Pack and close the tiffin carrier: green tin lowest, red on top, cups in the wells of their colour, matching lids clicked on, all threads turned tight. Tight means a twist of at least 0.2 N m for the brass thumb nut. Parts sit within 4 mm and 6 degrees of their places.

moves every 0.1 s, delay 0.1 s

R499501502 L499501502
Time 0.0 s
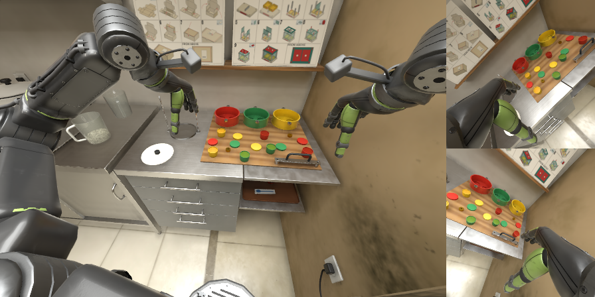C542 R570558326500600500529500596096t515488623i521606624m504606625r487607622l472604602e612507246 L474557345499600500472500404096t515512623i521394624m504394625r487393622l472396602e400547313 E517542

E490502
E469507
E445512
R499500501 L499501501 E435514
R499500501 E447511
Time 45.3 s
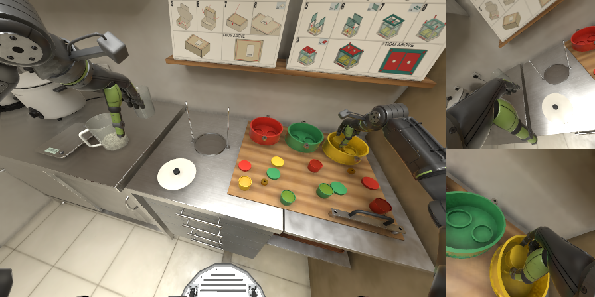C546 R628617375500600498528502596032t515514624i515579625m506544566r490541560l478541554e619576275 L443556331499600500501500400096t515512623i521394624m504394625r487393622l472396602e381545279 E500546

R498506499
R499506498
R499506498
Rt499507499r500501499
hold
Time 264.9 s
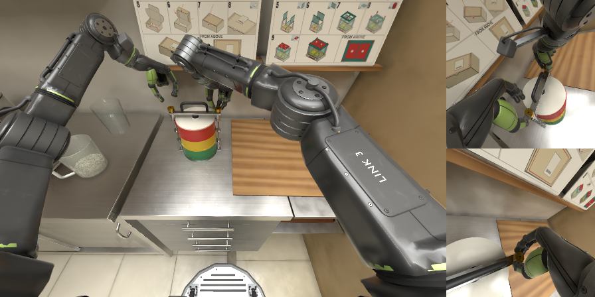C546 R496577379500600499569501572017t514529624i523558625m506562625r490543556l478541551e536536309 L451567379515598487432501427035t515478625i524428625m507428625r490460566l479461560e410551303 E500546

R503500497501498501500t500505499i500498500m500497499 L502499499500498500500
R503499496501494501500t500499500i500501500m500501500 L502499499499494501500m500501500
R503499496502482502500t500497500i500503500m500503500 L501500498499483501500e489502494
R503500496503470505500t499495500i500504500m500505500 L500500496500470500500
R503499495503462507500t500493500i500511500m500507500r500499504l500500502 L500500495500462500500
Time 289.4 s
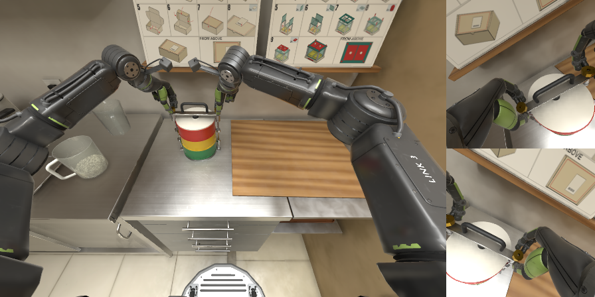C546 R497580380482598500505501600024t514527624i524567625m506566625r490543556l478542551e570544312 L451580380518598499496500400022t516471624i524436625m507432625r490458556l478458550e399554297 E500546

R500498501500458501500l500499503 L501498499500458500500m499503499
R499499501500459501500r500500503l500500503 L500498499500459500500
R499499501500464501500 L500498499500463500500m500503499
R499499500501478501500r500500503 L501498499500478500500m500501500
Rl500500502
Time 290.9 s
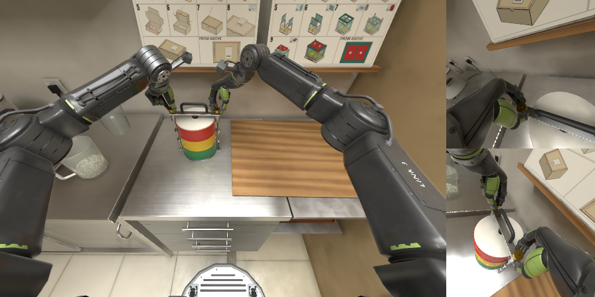C546 R496580380485598488440501580017t514532623i524565625m506563624r490540565l479539558e570549312 L451580381515598511560500420015t517467623i523439624m506436624r490459561l479460555e407553302 E500546

R500498495500543500500i497481493m500483492r500500497l501501498 L500499498500542500500t501470486
R500498496500544500500t506531487i498482494m500483493r500500497l501501498 L500499498500544499500t500475489i499512496m499514494r500499497l500499498e487503490
R499498497500544500500t506528488i498483495m499485494l500500498 L499499498500544499500t499478492i499510497m500512496l500499498
R499498497500545500500t506524490i498486495m499487495r500501497l500500498 L500499499500544500500t498481493i499509497m500511496r500499498
R500498498500546500500t505519493i498489497m500490496l500500498 L501499500500545500500t498483494i499508498m500510497l500499499
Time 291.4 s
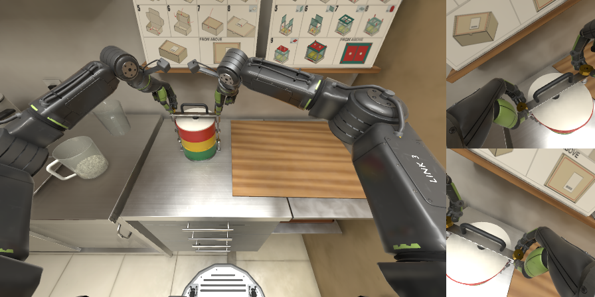C546 R497581379482598503517500599015t513533623i524564625m506562625r490540560l479540554e567542312 L451581380518598496484499401015t518467623i524438624m506436625r490458557l478459552e399555296 E500546

R501498500499546500500t504515495i498492497m500493497r500501498l500501498 L502499501500545499500t497484495i499506498m500509497r499499499l500499499
R501498500499533500500t504512497i498494498m500495498r500501498e459495497 L503499501501533499500t497485495
R501498499500515499500t503510497i499495498l500501499 L503499500501515500500i499505499
Rr499501499l500501499 Li499504499m500508497
Rt504514496i499493498m500494498r499501499
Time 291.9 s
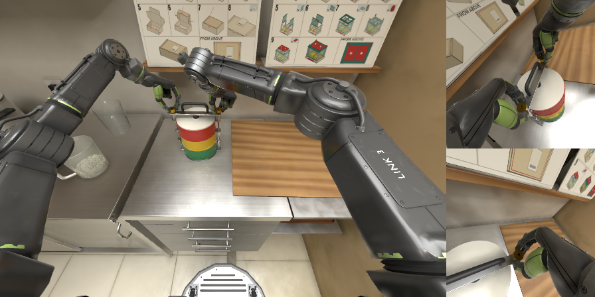C546 R497580380488598514572500569017t514531624i523564625m506562625r490542557l478541552e549539312 L451580381514598486428500430016t517468624i523439624m506436625r490457556l478458551e409555303 E500546

Rt504519494i498490497m500492497 L502499499500500500500
Rt504523492i498488497m500490496
Rt503516495i499492498m500493497 Lt498489497i500503499m500506498
R502498500500497501500t501504499i500498499m500498499 L502499500500497500500t499497499i500501499m500502499
R502499501500490501500t500498500i500502500m500502500 L502499501500490500500t500501500i500499500m500499500
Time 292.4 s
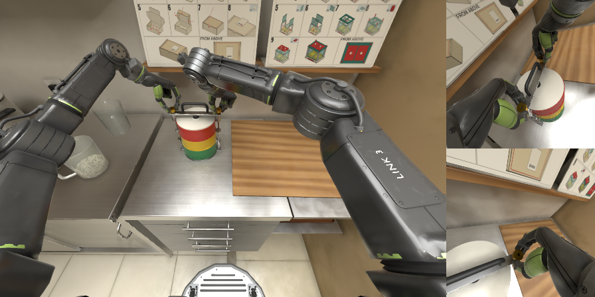C546 R497580380488598513573499569017t515531624i524564625m507562625r490542556l478542551e549539312 L451580381514598486428500431016t516469624i523439625m506436625r489457556l478458551e409555303 E500546

R502499501500475500500t500498500i500503500m500503500 L501499499500475501500t500502500i500497500m500497500e481499489
R501499499500462500500t500499500i500502500 L500500497500462501500
R502499498500457500500i500500499 L501499496500457500500
R502499498499456500500i500499500 L502499496500456499500i500499500m500501500e491502493
R502500499499456501500 L502498497500456500500m500501500e501498501
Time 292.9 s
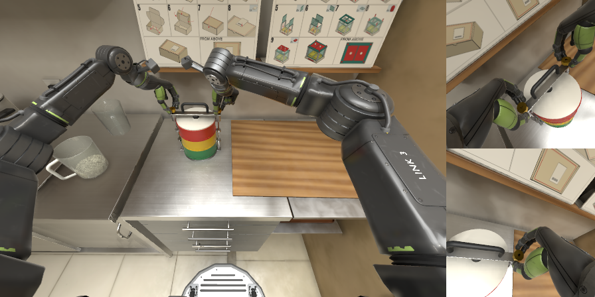C546 R497580380483598507537500593023t515528624i524567625m507565625r490542556l478542551e564541312 L451581381517598492464499407023t516472625i523436624m506433625r489457556l478458551e400555297 E500546

R501500500500456501500e520510497 L501499498500456500500t500501500i500500501
R501499500500457501500i500498500m499499500 L502498498500456500500
R500498500500458501500 L501498498500458500500i500501500
R499500500500459501500i500497499 L501499499500459500500
R499500501500464500500 L500498500500464500500
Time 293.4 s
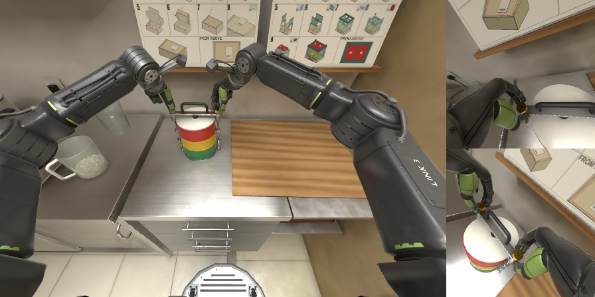C546 R497580380484598489450502587022t515528624i524566625m506565625r490542556l478542551e571547312 L451580381517598510551500414023t516473624i523435625m506433625r489457556l478458551e404552300 E500546

R500499500501479500500 L501498499500479500500r500501502l500501501
R500499498501493500500i499499500m501500500 L501499498499493501500i500499500l501502502
Lt499500500i500498500m500499500r500502506l500501502
R501499498500500500500 L501498498500500500500l501501505
L500499499r500501504
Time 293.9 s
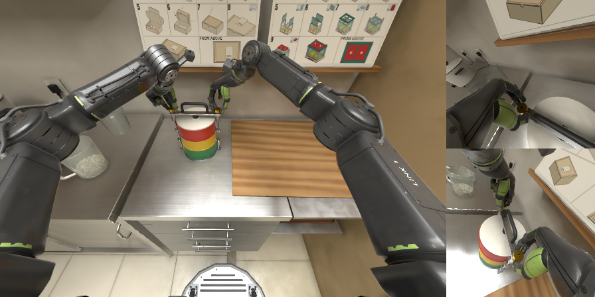C546 R496580381488598485424501564022t515528624i523565625m506565625r490542556l478542551e564549313 L451580381512598515577500436023t516473624i523435625m506434625r490459559l478460553e412551305 E500546

Ll501501504
Li500499500r500500502
R501499498 Lr500500502l500500502
R501499497i501500500 Li500499501r500500502l500500502
hold
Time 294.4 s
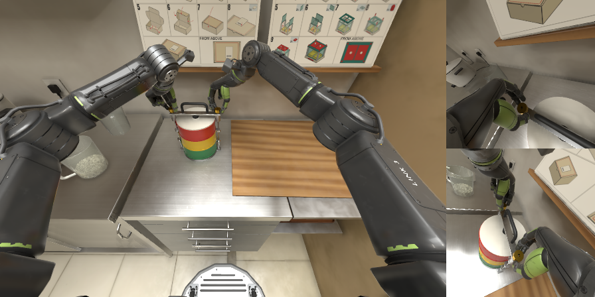C546 R496580381488598485424501565022t515528624i523565625m506565625r490542556l478542551e564549313 L451580381512598515577500436025t515473624i523433625m506433625r490460565l478461559e412551305 E500546

hold
Lr500500501
hold
Rr500499502l500499502 Lt500499500i500502500
R500499498500501500500t501507499i499497499m500497499r500498510l501497508 L501498499500501500500t500496500i500505500m500504501
R500499498500503500500t502518495i498492498m499492497r500499507l501498506 L501499499500504500500
R501498497500514500500t502520494i498491498m499491497r500501500l501500500 L500499498500514500500t500495499i500503499m500501499
R502498496500529500500t503522492i499490497m499490496r500500497e522493496 L500499497500528500500t501483495i499507497m500506496r500499498l501500498
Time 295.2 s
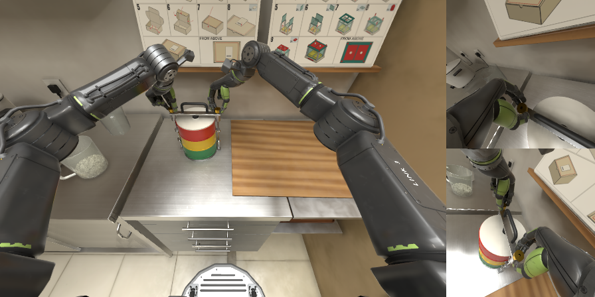C546 R496580380488598485425501566019t515530624i523564625m506564625r490541563l479539557e565549313 L451580381513598514575500434020t515471625i524437626m506435626r490460566l478461560e411551304 E500546

R502499495501538500500t504525490i499487496m500488495r500500497e520487496 L501499496500537500500t502476491i498510496m500510495r500500497
R502499495500541500500t503524491r500501497l500501498e509488497 L500499497500541500500i498510497r500500497l501500497
R501498495500542500500t503525490i497486495m500487494r500501497l500501498 L499498497500543500500t501478491i498512496m499512495r500500497
R500498495500544500500i497485495m499486494l500501498 L499498498500544500500t500478491r500500497l501500497e487502490
R500498496500545500500t504524490i497486495m499487494r500501498l500501498 L499498499501544499500r500500497
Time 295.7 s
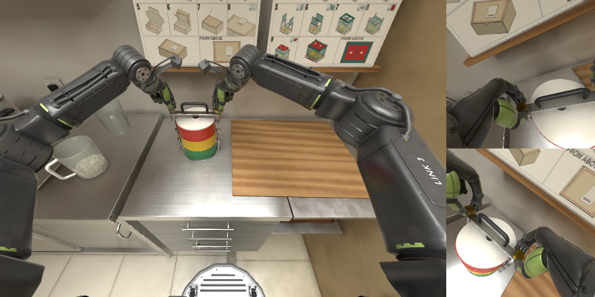C546 R497580379482598496483501599016t514532623i525564625m506564625r490542558l478541553e572543311 L451580380518598502517499402015t517467623i523438625m506435625r490460563l479461557e400554297 E500546

R500498497500545500500t503522491i498487495m500488495 L499498499501544499500t499480492r500500497l500500498
R501498499500545500500t503520493i497488496m501489496 L500498500500545500500t499481493i499511496m500511496r500499497l500500498
R501498499500545500500t503519493i498489496m500490496r500501499 L501498502500545500500t499483493m500510496l500500498
R502498499500533499500i498490497m500491496 L502498501501534499500t498483494i499510497r500499498l500499498
R502498500500515499500t503519493 L502498500501515499500t498483494i499509497m500508497r500499498
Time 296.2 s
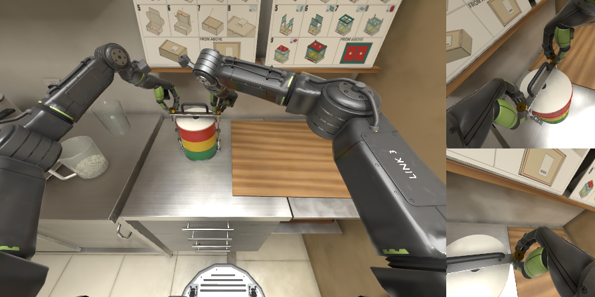C546 R497581379484598510556500583017t515531624i524564625m506563625r490543556l478542551e553539312 L451581380515598488445499417015t517467624i523438625m505435624r490460559l479461553e405555301 E500546

Rt503518494i498491497m500492497 Lt498482494l500499499
Rt503519494
L502498499500500501500t499483494i498508497r500499499
R502498499500498500500t501509498i499496499m500496499 L502498500500499501500t500492498i499504499m500504499
R503498499500495500500t500500499i501500500m500501500 L502498501500495500500t501500500i500499500m500499500r500501500
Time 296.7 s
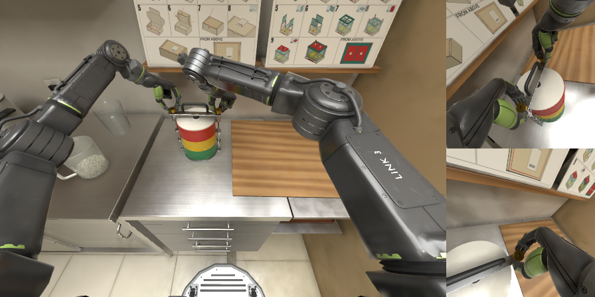C546 R497580380488598513573500568017t515531624i523563625m506562625r490543556l478542551e549539312 L451581381513598486428500431016t515468624i524439624m505436625r490458556l478459551e409555303 E500546

R503499499500484501500t500498500i500502500m500503500e518498501 L501498500500483500500t500502500i501497500m500498500r500501501e488499493
R502499499500468501500i500502500 L500499498500468500500m500498500
R501499498500458500500i500502500 L500499496500459500500i500498500
R501499498500455500500i500499500 L502499496500456500500
R502499499500454501500i500499500e532512499 L502499497500455500500
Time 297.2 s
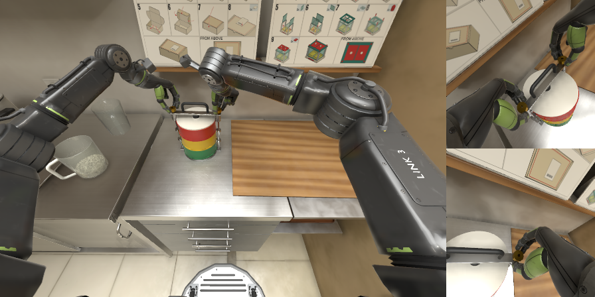C546 R497580380484598507539500592023t515528624i524566625m506565625r490543556l478542551e562539312 L451580381517598493463499407022t515471624i525436625m505433625r490459557l478459551e401554298 E500546

R501499499499455501500 L501499498500456499500e505497505
R500499499500456501500 L501498498500457499500
R500500500500457501500 L501499498500457500500
R500499500500458501500 L501498498500458500500m500501499
R499499501500459501500i500498500 L501498499499459500500i500501500
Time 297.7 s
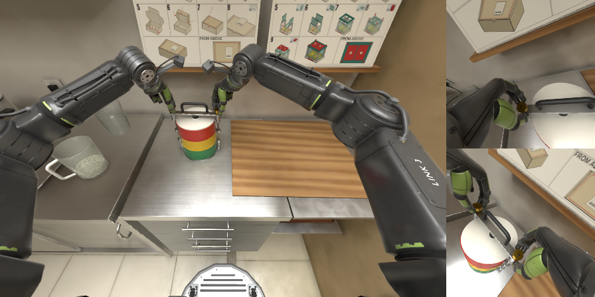C546 R497580380484598491457502590023t515528624i524566625m506566625r490543556l478542551e572546312 L451580381517598509544500410022t515471624i524435625m505433625r490459557l478459551e403552299 E500546

R498499500500471501500i500498499 L501498499499471500500m500502500
R499499499501487501500i500498499 L501499499t501500500
R501499498501497500500 L500499499500497500500e503496501
L500499498
R501499498
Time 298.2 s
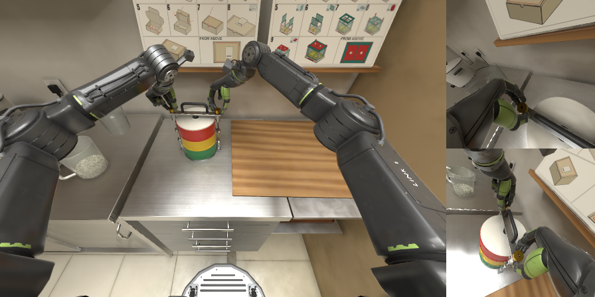C546 R496580380488598485423501564022t515528624i524565624m506566625r490543556l478542551e565550313 L451580381513598515577500436021t516471624i524436625m505434625r490459557l478459551e412550304 E500546

hold
hold
R501499498500502500500i499502501r500497510l501497509 L501499499500503501500t499500500i499498500m501499500r500501509l501502508
R500499498500507500500t501513497i499496499m500495498r500497509l501498507 L501499500500507501500t500485496i499506499m501507498r500501508l501501507
R501498497500520500500t502520494i499492498m499491497r500499503l500500503 L501499499500520500500t502469488i498514496m500514494r500500503l500500503
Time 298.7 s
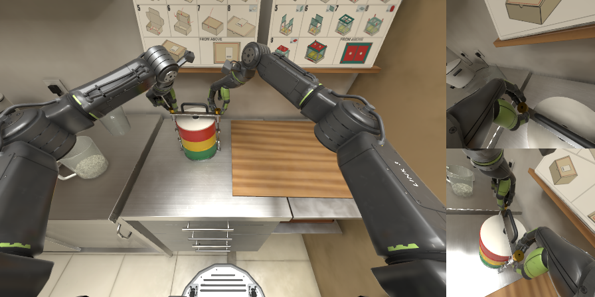C546 R496581380488598485425501566022t515528624i524566625m506566625r490541561l479539556e565550313 L451581382512598514575500434021t516471624i524435625m506434625r490460562l479461556e411550304 E500546

R502498496501533500500i499492498r500500497l501500498e523490495 L501499498500533499500t505460480i497519493m499519491r500500497l500500498
R501498495501539500500t504523491i498489496m500490496l501501498e516486496 L500499497500539499500t504464481i497516493l500500498
R501498495500542500500t504526489i498486495m500488495r500500497l501501498e503489498 L500499497500542500500t503466484i498516494m499519492r500500497l501499498
R500498495499543501500t505528488i498484494m500486494l500500498e490489501 L500499497500543500500t502470486i498516494m499517493r500500497l501499498e484503489
R499498496500544500500t505530486i497482494m499484493r500501497l500500498e478486502 L500499498500544500500t501473488i498514495m500515494l500499498
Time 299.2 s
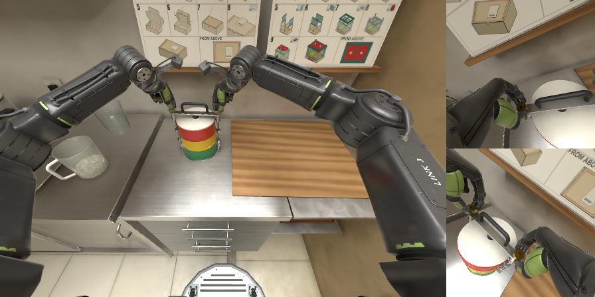C546 R497581379482598496482501598016t514533623i524565625m506564624r490541560l479541555e573545311 L451580381518598503519500402014t517466623i524438624m505436624r491460560l479460555e401552298 E500546

R499498496500545500500t506532484i497482493m499483492l500500498 L500499498500545500500t500477491i498512496m501513495r500499497l500500498
R500498497500546500500t506530486i497483494m499485493r500501498l500501498 L500499499500545499500t499481493i499510497m501510496l500500498
R501498499500546500500t506527488i497484494m499486494 L502499501500545499500t498484495i499509498m500510497l500499498
R501497499500542500500t505525490i497486495m500488495r499501499l500501499 L503498501500542500500t498486495i498507498m500508497r499499499
R502497499499527500500t505523491i498487496m500489496r499501499l500501499 L503499500501527500500t498486495i499506498
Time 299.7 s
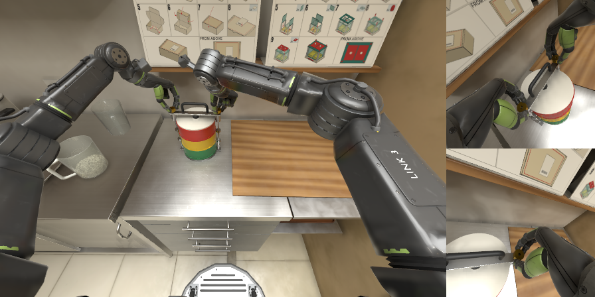C546 R497580379485598512561500579016t514533623i524565625m505563624r490542557l479541552e557540312 L451580381515598488440499420016t517468624i524439625m506436625r491459557l479459552e403554300 E500546

Rt504521492i498488496m500491496 L503499499t498487496i499505498m500507498r499499499
Rt504520492i498489496r500501499 Lt498485495r500498499
Rt504518494i498490497m500492497 L502498498500500500500t499481494i499507498m500509497
Lt500480493
R502498499t502514496i499492498m500494498 Lt500485495i499505498m500507497
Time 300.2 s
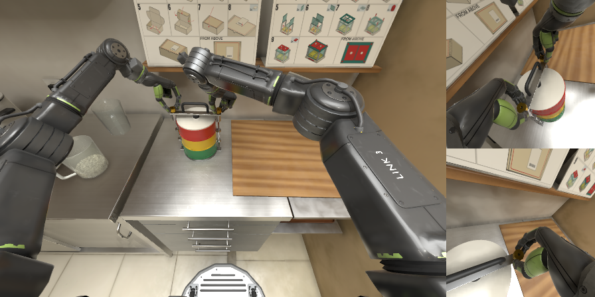C546 R497580379487598513573500569017t515532624i523565625m506563624r490543556l478542551e549540312 L451580381513598486428500431016t516469624i524439625m507436625r490457556l478459551e409554303 E500546

R502498500500497500500t501505498i500497499m500498499 L503499500500497500500t500495499i499502499m500503499
R503498500500492500500t500500499i500501500m500501500e507497500 L503499501500492500500t500501500i500499500m500499500r500501500
R503499500500477500500t500499500i500503500m500503500 L501499499500477500500t500502500i500497500m500497500e483499491
R502499499500463500500 L500499497499463500500
R502499498500457501500i500501500 L501499496500457500500
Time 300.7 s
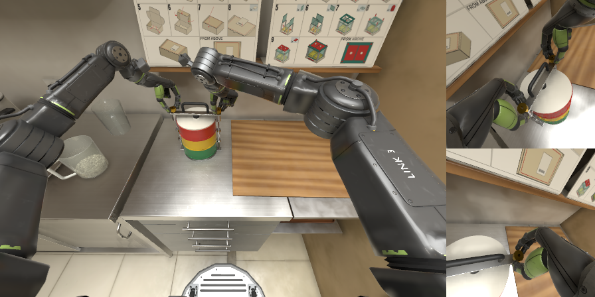C546 R497580380485598509554500584022t515529624i524566625m506565624r490543556l478542551e555539312 L451580382516598489447499415021t516472624i524437624m507434625r490458556l478459551e405554301 E500546

R502499499500455501500i500498500 L502499496500455500500
R502500499500455500500t499501499m500499500e528512498 L502499497500456500500
R501500500500456500500e519508498 L501499498500456500500e510497505
R500500500500457501500 L501498498500457499500
R499499500500457501500i499497499 L501499499500457499500
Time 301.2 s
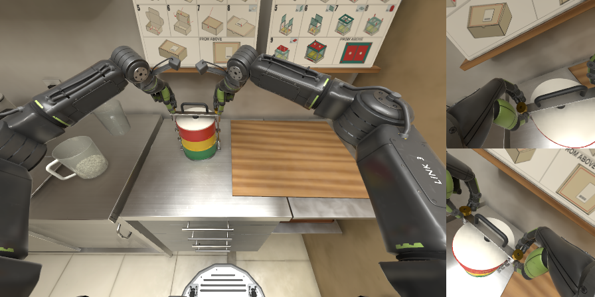C546 R497580380483598494474501597021t514530623i524567625m506565624r490543556l478542551e572543311 L451581381518598505527500404023t516472624i524436624m507432625r490458556l478459551e400551297 E500546

R499499500499458501500 L500498499500458500500m499502500
R499499500500463501500t500501500 L500499499500462501500
R500500500501477501500i500498500 L501499499499477500500r500500501l500500501e522494511
R500500499 L501499499i500499500r500500502
Lt500501500r500501502l500501501
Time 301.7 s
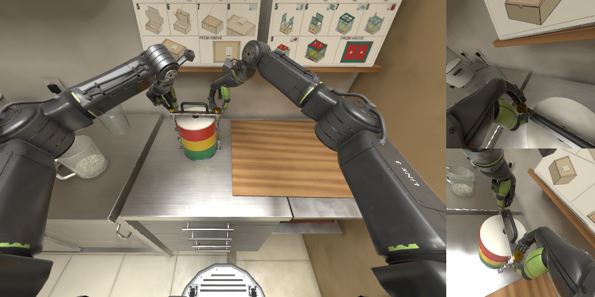C546 R496580380488598485424501564021t514529623i523565625m506565624r490543556l478542551e565548313 L451580382513598515577500436022t516472624i524436624m506434625r490458557l478459552e411548304 E500546

Rt501502500 Ll500500501
Lr500500501l500500501
Rt501500500i501500500m500500501r500499502l500499502 Lt499500500i500498501m500501500r500501506l501502506
R501499498500501500500t501507499i500497499m500497499r500497510l501497508 L501499499500501501500t499496500i500502501m500504500r500501508l501502507
R501499498500504500500t503523493i498489497m500490496r500498507l501498506e502497500 L500499498500504500500
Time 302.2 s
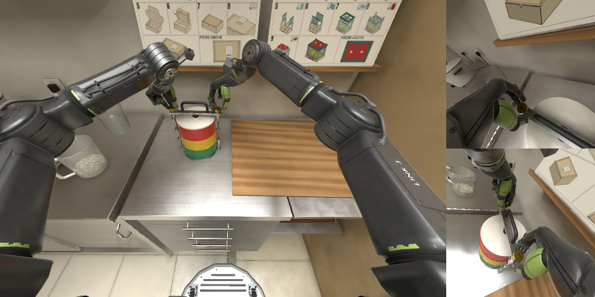C546 R496579380488598485424501565021t515528624i524565625m506565625r490542557l478541552e565549313 L451579382512598514577500436023t516472624i524434625m506434625r490459562l479461556e412547305 E500546

R501499497500514500500t505537483i497482493m499483492r500500501l501500501e511495499 L500499498500514500500t500499500i500499500m501500500
R502499496500528500500t506538480i497480492m499483491 L500499497500528500500t501484495i499506498m500508497r500500499l500500499
R502499495500538500500t505532486i498482494m499486494r500500497 L501499496500537500500t503471488i498513495m499514493r500500497l501500497
R501499495500541500500t504525490i498484495m500488496r500500497l500500498e507490498 L500499497500541500500t503469487i498514495m499517492
R501498495500542500500t504526489m500487495l500500498e493497502 L500498498500543499500t502471488i498515495m500518492r500500497l501500497
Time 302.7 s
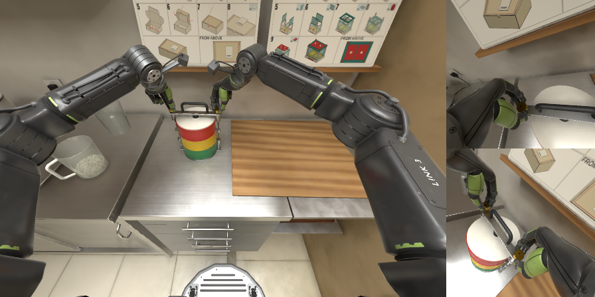C546 R497580379483598492460501592015t514533623i525563625m505563624r490541560l479540555e573546311 L451580381517598507541500409016t517467623i523437625m505436625r490460564l479461558e404550300 E500546

R500499495500544500500t504525490r500501497l500501498 L500498498500544499500t501472488r500500497
R500499496500545500500t503522492i497487496m501489496l500501498 L500498498501544499500t500474489i498513496m499517493l500500498e496504498
R500498497500545500500t503518494i497489497m501491497l500501498 L500498499501545500500t499478491i498511497m499514495r500500497l500500498
R500498498499545500500t502515495i497490497m501492497r500501499 L501498500501545500500t499481493i498509497m499512495l500500498
R501499498499545500500t502513496i498491497m500493498 L502498501500544500500t498484494i499508497m500510496r500499497l500499498
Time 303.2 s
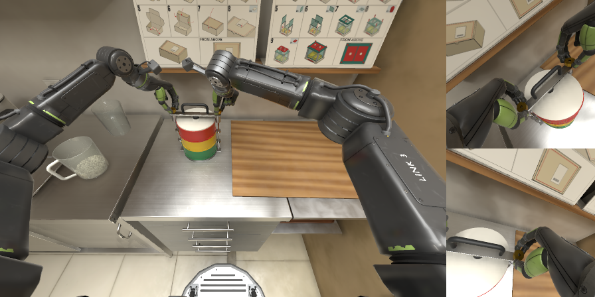C546 R497581379483598508541500591017t514532623i524564626m506563625r490542557l478541551e564543312 L451581381517598492459499409016t517467624i524438625m506436625r491460560l479461554e399553297 E500546

R502499498500534499500t502511496i498492497m500495498r499501499 L503498501500533499500t498486496i499506498m500509497l500499498
R502498499500516499500t502511497 L503498500500515499500t498487496i499505499r499499498
Ri498493498 Lt498487496i499504499l500499499
R502498498t503514496i499493498 Lr499499499
Rt503515495m500495498 Lt498490497i500502499m499506497r500499499
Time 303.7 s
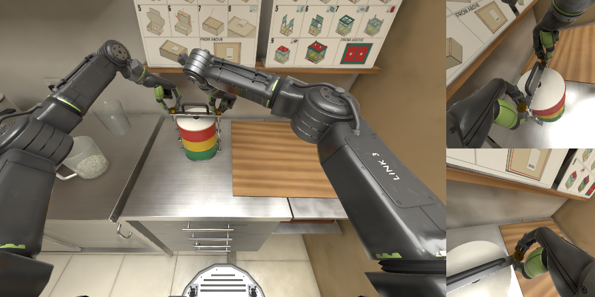C546 R497581379488598514573500568018t514530624i524563625m506563625r489543556l478542551e549542312 L452581381513598486428500431017t516469624i523438625m507436625r490459557l479459552e409554303 E500546

R502499499500498500500t501507498i499496499m500498499 L502498499500499500500t499495499i500501500m500503499
R502499500500495500500t500499500i499500500m500501500 L502498500500496500500t501500500i500499500m501500500r500501500
R502499500500484500500t500497500i500502500m500502500 L502499500500484500500t500502500i500498500m501497500
R502499499499468501500i500502500m500502500e533501501 L501499498500468501500t500502500i500497500m500497500
R502500498499458501500 L500499496500458500500e474496482
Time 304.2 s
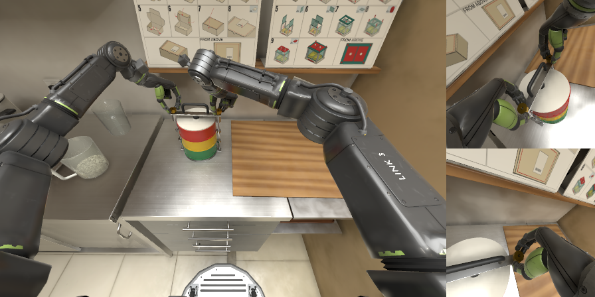C546 R497581380486598511559500581022t514527624i524565625m506565625r489543556l478542551e553542313 L452581382515598488442499419022t516473625i523437625m507435625r490459557l478459552e407554302 E500546

R502499497500455500500 L501499496500455500500e483494488
R502498498500455501500 L502498497500455500500r500500501l500501501e496495497
R501499500500456501500r500500501l500500501 L502499498500456500500
R500499500500457501500e512511499 L501499498500457500500
R500500500500457501500 L501499499500457500500
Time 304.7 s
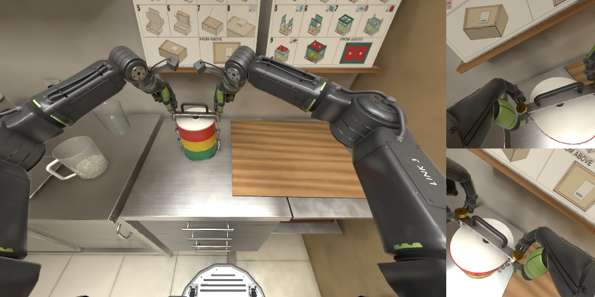C546 R497581380483598497488501599024t514527624i524567626m506565625r489543556l478542551e571546312 L452581381518598502513500401024t516473624i523435625m507433625r490459557l478460552e399551297 E500546

R499499500500458501500 L501498499500458500500
R499499501500459501500 L500498499500459500500
R499499500501470501500 L500499499500471500500r500500501l501500501
L501499499499488500500i500499500r500500503
Rm500501500r500498503l500500501 L500499498499497500500t499500500l501501505
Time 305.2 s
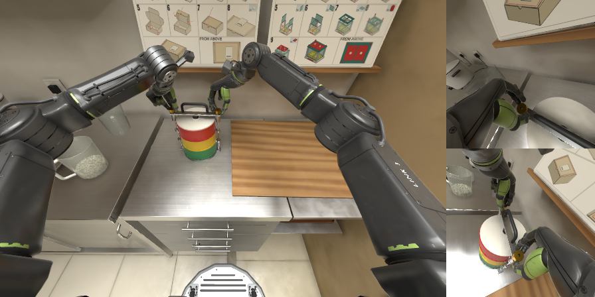C546 R496581380488598485425501566023t514527624i524566625m506565625r490543557l478542552e565550313 L451580382513598515575500434024t516473625i523435625m507433625r490459558l478460553e411548304 E500546

R501498497500500500500i500501500 Lr500500502
Rt500500501r500498503l501497503 Li500499500r500500502
Rt501500501i500498500m500499501r500499507l501497507 Lt500497500i500501500m500503500r500500505l500500503
R501499499500502500500t501504501i500496500m500496501 L501499499500502500500t500496500i500504500m500505500
R500499499500504500500t501502500i500499500m500501500 L501499498500504500500t500496500r500500503
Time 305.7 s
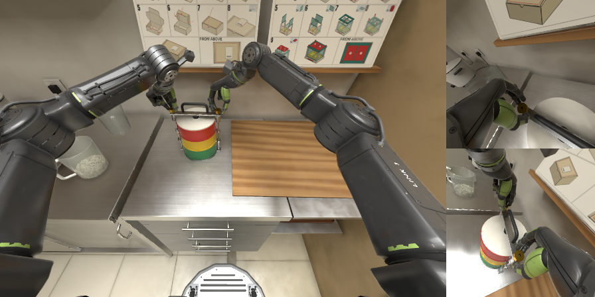C546 R496580380488598484424501564024t514527624i524566625m506566625r490540562l478539556e565550313 L451580382512598515577500436024t515473625i523434625m507434625r490460563l479461558e412548305 E500546

R501499497500515499500t501513496i499495498m500495497r500501500l501501500 L500499497500515500500t501490497i500503499m499504498e487499493
R502499496500530499500t502523492i499490497m500490496r500500497l501501497 L501500497500530500500t502477492i499508497m499510495r500500497l500500498
R502498495501538500500t504528489i498486496m499487495 L501499497500538500500t502473489i498510496m499513494l501500497
R501498495501542500500t505531487i497483494m499485494r500500497l501500497 L500499497500542500500t501476491r500500497
R500498495500544500500t505528488r500500497l501500498 L500499497500544500500t500476491i498511497m500515494r500500497l501499497e482506487
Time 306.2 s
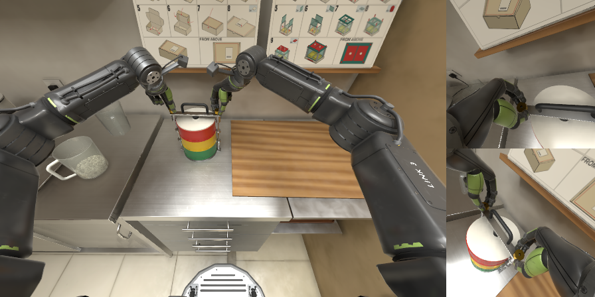C546 R497581379484598491454501589017t514533623i524564625m506564625r490540564l479539557e572549312 L451581381517598508547500411016t517467624i523437624m506436625r490460563l479461558e403550300 E500546

R500498496500545501500t504525489i497484494m500486494l500500498 L500499497500545500500
R500498497500545501500t504522491i498486495m500488495r500500497l500500498 L500499498500545500500t499477491r500500497l500500498
R500498497499546500500t503518493i498489496m500490496l500501498e460488503 L500499500500546499500t499480493i499509497m499512496r500500497l500500498e508505506
R501498498499546500500t502517494m500492496r500501497l500501498 L501499501500545499500t498483494i499508497m499511496l500500498
R501498499500544500500t502515495i498490497m501492497l500501498 L502498501501544500500t498486495i499506498m499509497r500499498l500499498
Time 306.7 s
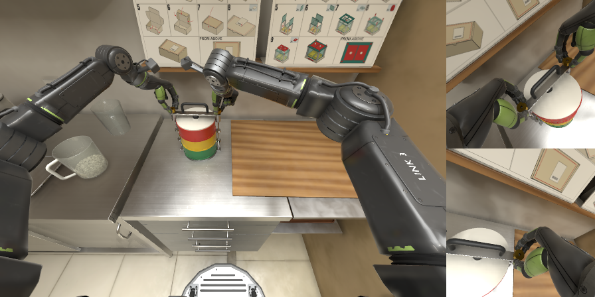C546 R497581379484598508545500589016t515532624i524564625m505564624r490540559l479540553e562541312 L451581381517598491456499410016t517468624i523438625m506436625r490460559l479460554e400552297 E500546

R502498499500530500500m501493498r500501498 L503498500501530499500t498487496i500504499m500508497l500499498
Rt502517494r500501498l500501499 L503499500500512499500t497488496r499499499
R503498499500502500500m500493497l500501499 L503499499500503500500r499499499l500499499
hold
R502498499r500502499 Lt498489496i499502499m500507497r500499499
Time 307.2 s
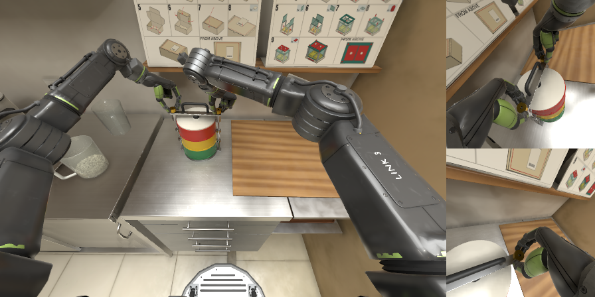C546 R497580379487598513573500568017t515531624i524563625m506563624r490541556l478542551e549541312 L452581381513598486428500431017t515469624i524438625m506436625r490458557l478459551e409552303 E500546

Rt502516495i499492497m500494498r500501500 Lt498492498i499501500m500505498
R502498499500497500500t501507498i499497499m500498499 L502499499500498500500t499497499i500501500m500502499
R503498499500494500500t500499500i500501500m500501500r500499500 L502499500500494500500t500501500i501500500m500499500r500501500
R503498499500481500500t500498500i500503500m500503500r500499500e520499501 L501499500500481501500t500502500i501497500m500497500
R502499499500465500500 L499499498500465501500m500497500
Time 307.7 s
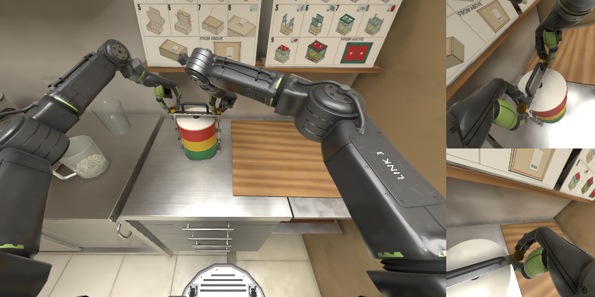C546 R497580379487598512567500574020t515529624i524565625m506564625r490542556l478542551e551541312 L452581382514598487434500425020t515472624i524438625m506436625r490458556l478458551e408552303 E500546

R502499498500457500500i500501500m500501500 L500499496500457500500i500498500
R502500498499455501500 L501498496500456499500e486500490
R501499499499455501500m500499500 L502498497500456499500r500500501l500500501e498500499
R501500500500455501500t500499500r500500501l500500501e521508498 L501499498500456500500t500501500
R500500500500456501500t500499500 L501499498500456500500
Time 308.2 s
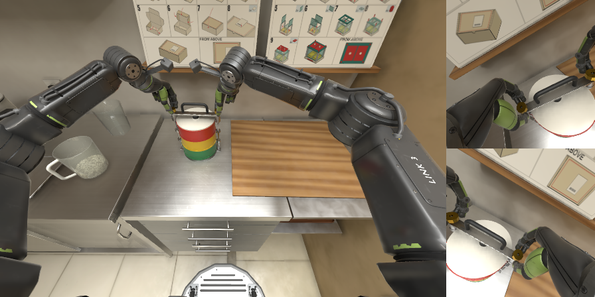C546 R497581379483598499502501600023t515528624i524567625m506566625r490542556l478542551e570544312 L451581381519598499499500400023t515472624i524436625m506433625r490459557l478458551e399553297 E500546

R500499499500457501500 L501498498500457500500
R499499500500458501500 L501498499500458500500e529491518
R498499501500460502500 L501498500500460500500
R499499499501474502500e480503504 L500498499500474501500r500500501l500501501
R500498498501490501500r500499501l500499501 L500498499499490501500i500499500r500500502l500500502
